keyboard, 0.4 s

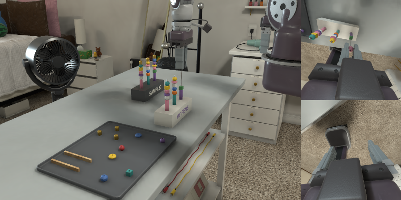R 460 209 1104, 0 100 0, 72 0 69, 94. L 106 244 1006, 1 100 -1, 47 0 88, 15. Base. Camera 1206, -1 35 94, 100 1 0

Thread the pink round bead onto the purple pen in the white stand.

L> d2 f9 x2
